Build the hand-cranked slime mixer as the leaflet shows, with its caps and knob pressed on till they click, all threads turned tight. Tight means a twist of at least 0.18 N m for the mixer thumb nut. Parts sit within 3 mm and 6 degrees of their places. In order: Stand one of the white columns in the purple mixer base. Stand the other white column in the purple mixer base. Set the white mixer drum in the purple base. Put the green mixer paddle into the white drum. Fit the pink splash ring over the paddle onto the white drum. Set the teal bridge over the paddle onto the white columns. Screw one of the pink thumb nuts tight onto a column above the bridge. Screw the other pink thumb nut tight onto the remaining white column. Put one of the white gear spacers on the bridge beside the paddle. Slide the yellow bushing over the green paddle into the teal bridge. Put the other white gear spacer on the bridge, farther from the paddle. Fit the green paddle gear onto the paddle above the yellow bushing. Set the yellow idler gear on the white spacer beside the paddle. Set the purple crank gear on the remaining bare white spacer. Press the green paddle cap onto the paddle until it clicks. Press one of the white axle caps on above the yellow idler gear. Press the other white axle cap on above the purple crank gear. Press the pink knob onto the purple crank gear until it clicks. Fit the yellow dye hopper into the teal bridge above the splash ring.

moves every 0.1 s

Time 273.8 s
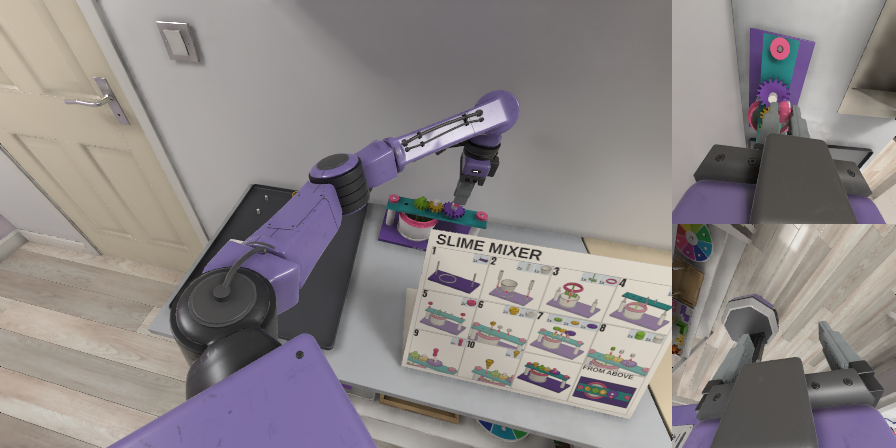C546 R614603192500600500554500416094e544506209 L576620388500600501471501404017e502579352 E558546

L500514500
L500512500
L500510500501500499500
L499510499504500498500
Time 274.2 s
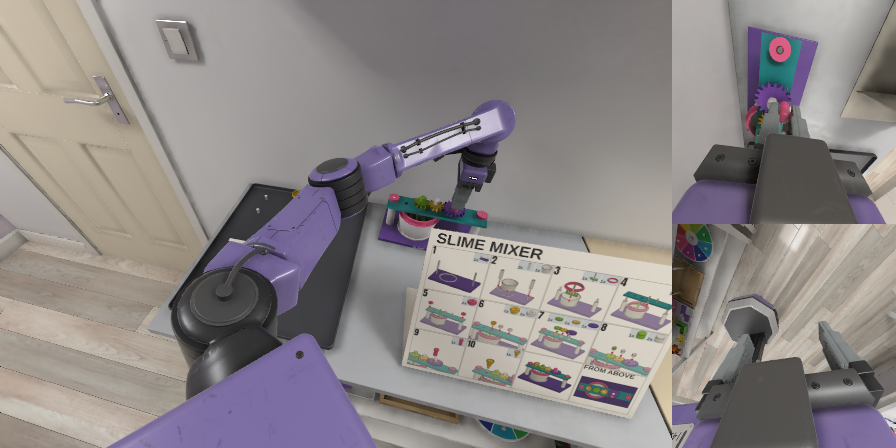C546 R614603192500600500554500416094e543506208 L576624388500600501471501404017e501581352 E558546

L499510498508500497500
L499510498510500497500
L499511499509500498500
L500511500505500499500
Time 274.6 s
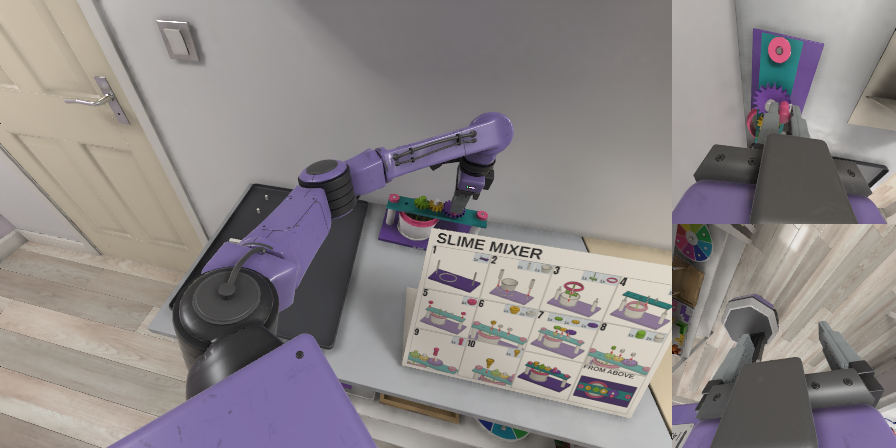C546 R614603192500600500554500416094e544506209 L577626388504599511471512405017e496583355 E558546

hold
hold
L500509501
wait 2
L500504501495500502500
